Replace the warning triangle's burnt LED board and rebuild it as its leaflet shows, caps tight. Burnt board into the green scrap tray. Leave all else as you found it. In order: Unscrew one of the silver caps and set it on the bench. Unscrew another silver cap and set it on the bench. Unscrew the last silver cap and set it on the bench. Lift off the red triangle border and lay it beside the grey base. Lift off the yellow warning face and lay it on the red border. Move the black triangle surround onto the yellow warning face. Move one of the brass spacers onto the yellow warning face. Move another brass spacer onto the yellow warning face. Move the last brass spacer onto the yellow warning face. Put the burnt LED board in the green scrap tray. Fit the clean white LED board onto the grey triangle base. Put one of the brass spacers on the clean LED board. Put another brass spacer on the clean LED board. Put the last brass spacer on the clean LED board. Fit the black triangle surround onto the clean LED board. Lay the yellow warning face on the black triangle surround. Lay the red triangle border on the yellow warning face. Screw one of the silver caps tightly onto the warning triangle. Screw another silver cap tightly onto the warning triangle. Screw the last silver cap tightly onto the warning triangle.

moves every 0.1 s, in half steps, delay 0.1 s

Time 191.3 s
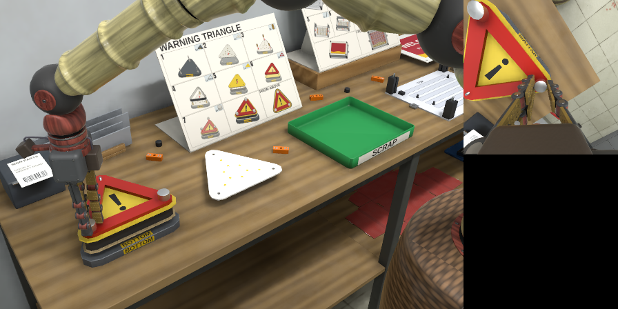C533 R428651424500600500500500400025e519531405

hold
hold
R502496502500454500504
R502496502500406500500
R502496500500386500500
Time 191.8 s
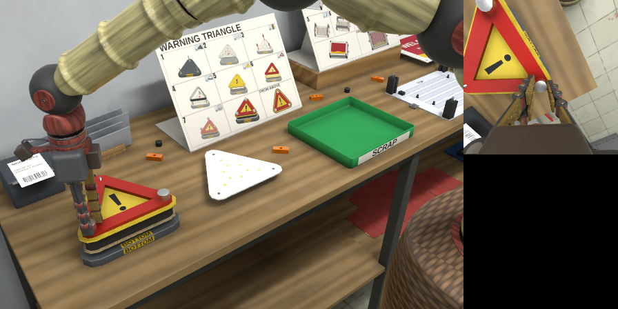C533 R428651424500600500532500405024e519532405

R502496500500384502500
R502496500500384502500
R502496500498384500500
R502496500498384500500
R502496500498384502500
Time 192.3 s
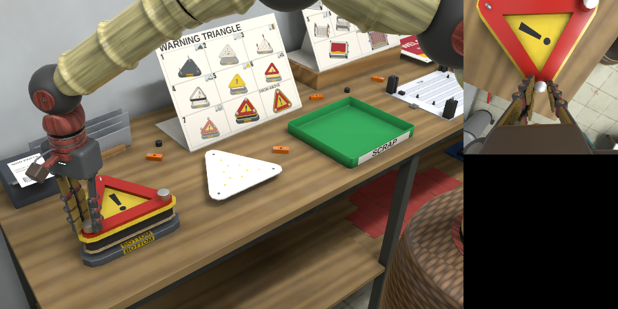C533 R428651424501600500598499480024e519532405

R502496500500384502500
R502496500500384502500
R502496500498384502500
R502496500498384502500
R502496500498386500500
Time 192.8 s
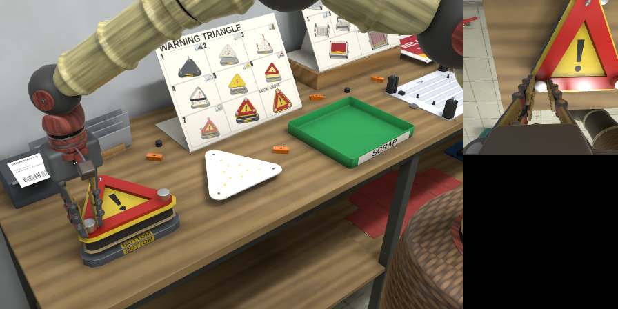C533 R428651424500600501566499575024e519532405

R502496500498386500500
R502496500498384500500
R504496499498384502500
R504496499496384501500
R504496499498384500500
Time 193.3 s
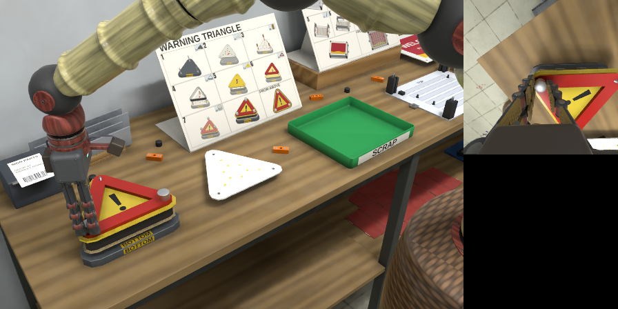C533 R428651424500600501468499595024e520531405

R504496499498384498500
R504496499498384500500
R504496499498384500500
R504496499500384500500
R504496499500384500500
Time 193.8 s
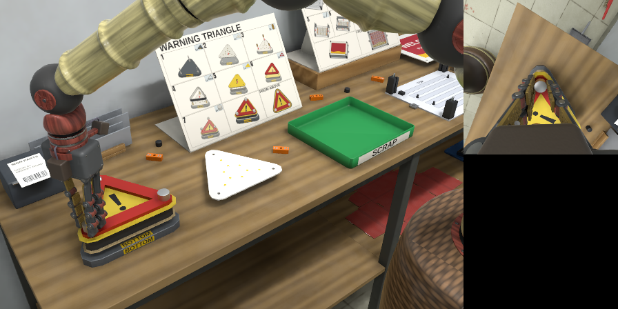C533 R428651424499600500405499530024e520531405

R504496499500384500500
R504496499500384500500
R504496499500384500510
R504496499500384500509
R504496499500400500500
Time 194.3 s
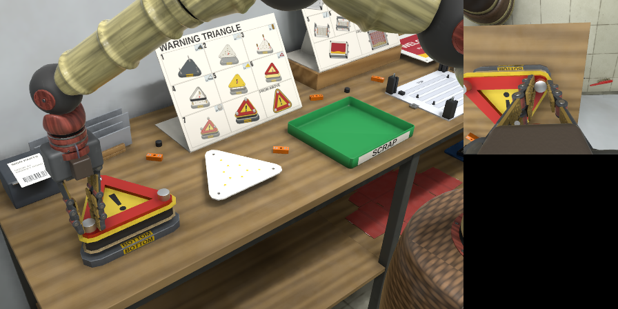C533 R428651424500600500434500425024e520531405

R504496501500478500500
R502496502500562500500
R502496502500606500500
R504496499502616500500
R504496499502618500500
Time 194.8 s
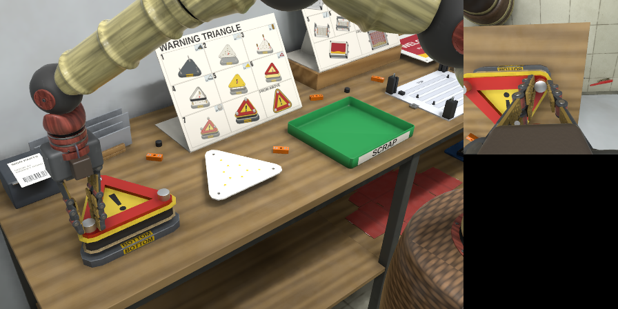C533 R428651424500600500414499449024e520531405

R504496499500616500500
R502496500500616500500
R502494500500616500500
R502496500500616498500
R504496499500616498500
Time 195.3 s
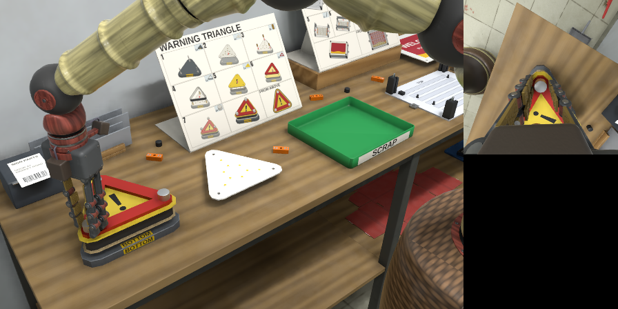C533 R428651424500600500413500550033e520531405

R504496499502616500500
R504496499502616500500
R504496499500614500500
R502496500500614500500
R502496500500616500500
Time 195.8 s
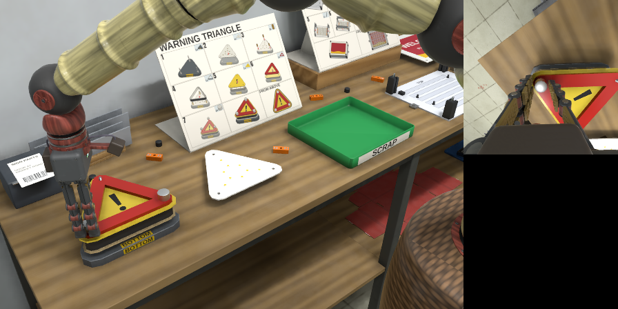C533 R428651424500600500510500599033e519532405

R504496499500616500484
R504496499502616500500
R504496499502608500500
R504496499500570500500
hold
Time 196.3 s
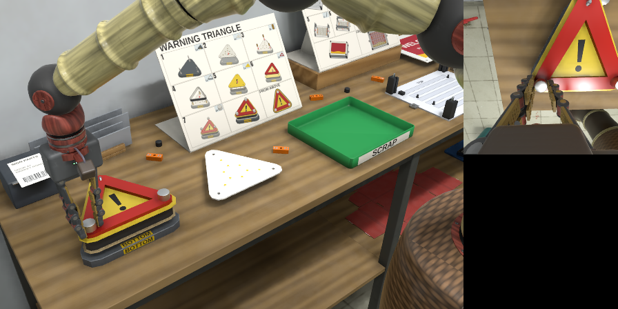C533 R428651424500600500586500552025e519532405

hold
hold
hold
R502496500500500500504
Re488506500
hold
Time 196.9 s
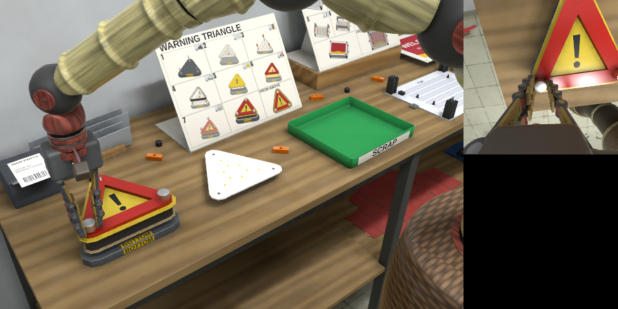C533 R428651424500600500586500550024e519531405

hold
hold
R502496500500454500500
R502496500500406500500
R504496499500386500500
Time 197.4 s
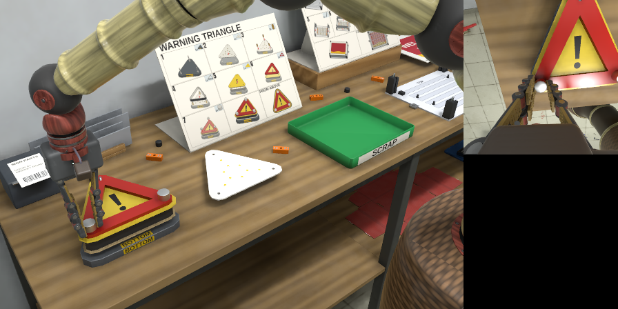C533 R428651424500600500573500568024e519531405

R504496499498386500500
R504496499498384500500
R504496499498384500500
R504496499498384500500
R504496499498384500500
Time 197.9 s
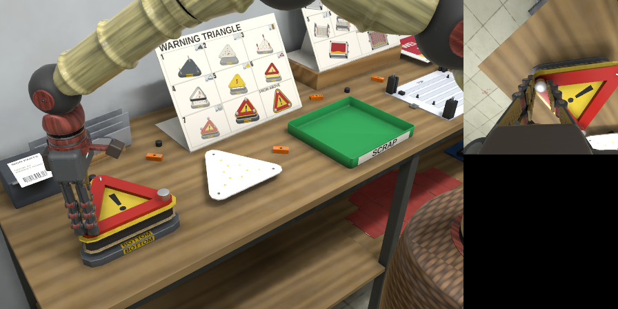C533 R428651424500600500478500598024e519531405

R504496499498384500500
R504496499498384500500
R504496499500384500500
R504496499500384500500
R504496499500384500500
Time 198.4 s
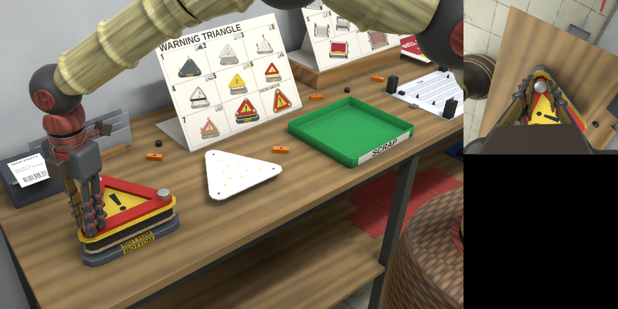C533 R428651424500600500404500530024e519531405

R504496499500384500500
R504494499500384500500
R504494501498386500500
R502492500498386500500
R502494500500392500500
